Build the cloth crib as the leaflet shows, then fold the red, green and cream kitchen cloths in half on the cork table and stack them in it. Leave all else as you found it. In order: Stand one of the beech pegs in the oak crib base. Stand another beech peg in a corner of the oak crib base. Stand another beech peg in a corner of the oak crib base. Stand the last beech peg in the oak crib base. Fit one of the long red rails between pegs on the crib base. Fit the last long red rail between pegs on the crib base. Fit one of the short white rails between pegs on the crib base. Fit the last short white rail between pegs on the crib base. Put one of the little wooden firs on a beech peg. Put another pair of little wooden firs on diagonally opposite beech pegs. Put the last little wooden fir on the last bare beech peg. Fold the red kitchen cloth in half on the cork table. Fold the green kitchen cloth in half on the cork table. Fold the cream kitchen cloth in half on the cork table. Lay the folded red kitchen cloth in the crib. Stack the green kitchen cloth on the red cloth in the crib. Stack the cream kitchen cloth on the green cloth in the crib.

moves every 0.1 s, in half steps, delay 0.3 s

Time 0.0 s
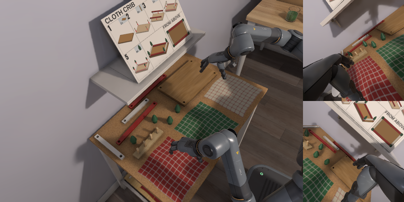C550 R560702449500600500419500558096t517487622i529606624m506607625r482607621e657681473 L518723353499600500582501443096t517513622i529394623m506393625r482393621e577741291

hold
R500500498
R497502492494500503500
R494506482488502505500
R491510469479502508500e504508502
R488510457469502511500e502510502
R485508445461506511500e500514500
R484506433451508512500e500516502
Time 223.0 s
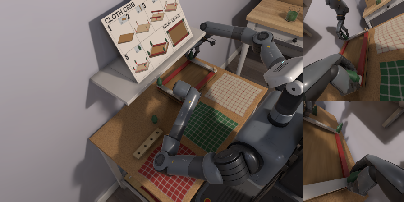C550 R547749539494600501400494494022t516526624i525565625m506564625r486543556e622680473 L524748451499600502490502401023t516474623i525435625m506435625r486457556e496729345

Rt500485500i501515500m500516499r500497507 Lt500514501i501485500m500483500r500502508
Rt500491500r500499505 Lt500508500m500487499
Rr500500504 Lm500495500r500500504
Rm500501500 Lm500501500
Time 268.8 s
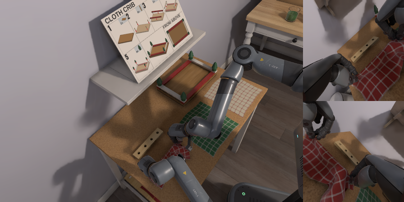C550 R509747382505600504415502553000t516541624i524551625m506544622r486543556e585663429 L477746346501600500565499424000t518457623i525440625m506444624r486457556e553712263

R491518515498500502500 L486518505
R489520515498500502500 L485518507
R489520515498500502500e500506500 L485518507
R489520515498500502500 L485518507
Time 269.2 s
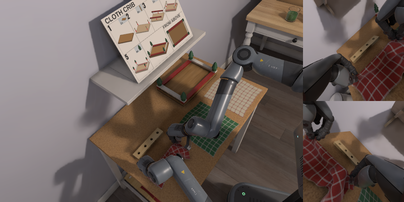C550 R508749383504600503415502553000t516541624i524551625m506544622r486543556e586665430 L475749347501600500565499424000t518457623i525440625m506444624r486457556e552712265

R489518515498500502500 L485518507
R491518517498500502500 L485516507
R491516515498500502500 L486514505
R493514513498500502500 L488512503
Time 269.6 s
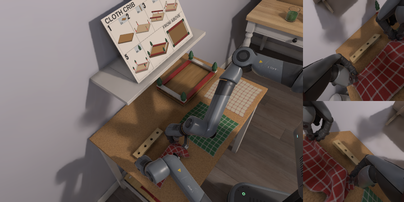C550 R505753386502600501415501553000t516541624i524551625m506544622r486543556e586667429 L472752349501600500565499424000t518457623i525440625m506444624r486457556e551711269

R497512508 L492510501
R499508506 L494506499
R501504506500500500500 L494504499
R501504506
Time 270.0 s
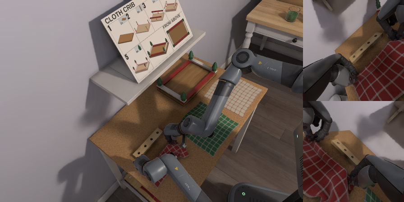C550 R503756387501600500415501553000t516541624i524551625m506544622r486543556e586669430 L471755351501600500565499424000t518457623i525440625m506444624r486457556e551711271

hold
hold
hold
hold
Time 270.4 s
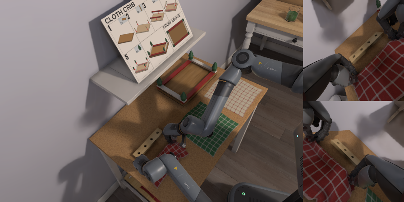C550 R502756388501600499415501552000t516541624i524551625m506544622r486543556e586669430 L470755351501600500565499424000t518457623i525440625m506444624r486457556e551711272

hold
Rt503518493i499492497m500499499r500500501 L496500498t501486494i499507498m500505497r500500501
R499500506t501497499i501510501m500517503r500499505 L494500499t499506500i501493500m500491500r500501505
R497498508t500476501i503527501m500537505 L492496501t499528501i502481501m500478501r500503507
R497496508t500471501i503529499m500536502r500497507 L492494503t499533501i502477500m500474501r500501506
R494492504t500473499i502523498r500498506 L495492506t500527500m500480500r500500506
R494490504t500486499r500499505 L497492506t500513499m500491499r500500504
R494488504t500494499 L497490506
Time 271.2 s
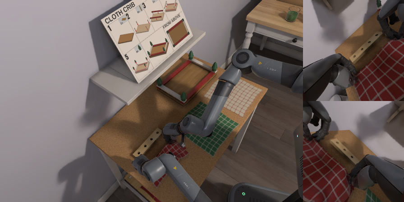C550 R502756389501600500415501553023t517529625i525568627m506570627r487542561e586669430 L469755351500600499565499424026t517471624i526428625m506430625r487460562e550710273

R496488502i500501500 L496488504
R496488502 L496488502
R498488500 L498488500
R500486500 L500488500
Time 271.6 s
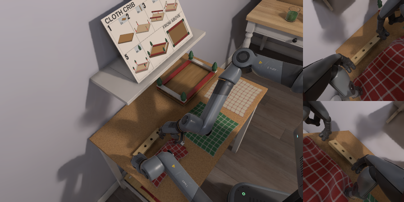C550 R501754390501600500415501553057t517510624i527584624m506584625r487540567e586668430 L468753353500600499565499424057t517490624i527416625m506416624r487460567e549709274

R500486500 L500486500
R500486500 L500486500
R500488500e500486500 L500486500
R500488500 L500486500
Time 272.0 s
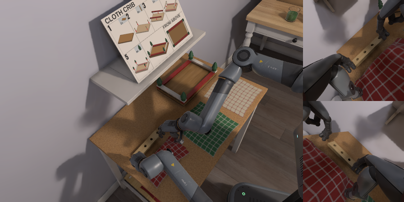C550 R501751390501600500415501553058t517509624i527584625m506584625r487540567e587667430 L467751353500600499565499424058t517491624i527416625m506416624r487460567e548708274

R500486500 L500486500
R500486500 L502488500
R500486500 L502488500
R502488500 L500488500
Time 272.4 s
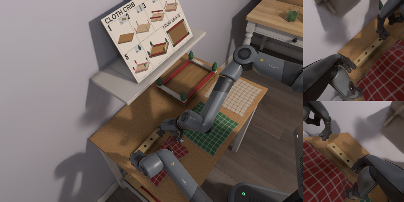C550 R500749390501600500415501553058t517509624i527584625m506584625r487540567e587664431 L467748353500600499565499424058t517491624i527416625m506416624r487460567e548708274

R500492500 L500490500
R500496500 L500494500
R500496500 L500496500
hold
